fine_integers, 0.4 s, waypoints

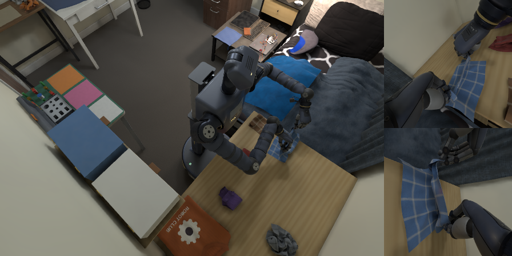R 447 130 64, 32 -45 -84, 81 58 0, 0, tips 14 46 123, 22 51 126, 5 51 126, -13 47 122, -28 49 110. L 439 316 74, -4 -19 -98, -74 67 -10, 0, tips 16 -56 119, 21 -62 128, 5 -43 120, -12 -48 122, -27 -49 109. Base. Camera 301 -566 1310, -29 33 -90, 79 62 -3
44708,13000,6388,11907,23174,-3566,0,1355,4589,12312,2189,5117,12594,468,5060,12573,-1281,4722,12157,-2799,4933,10952,43885,31639,7398,12067,-27629,2393,0,1641,-5631,11902,2056,-6167,12762,497,-4347,12014,-1243,-4764,12186,-2737,-4943,10899,0,0,0

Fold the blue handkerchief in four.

44000,13016,5514,12168,22864,-2319,0,1914,7497,10631,1809,2961,11521,490,3994,12007,-1280,4749,12155,-2784,4993,10951,43213,31669,6448,12451,-27804,3676,0,1876,-7294,10892,1960,-3453,11670,455,-4477,12123,-1243,-4758,12187,-2731,-4940,10899,5,4,-3
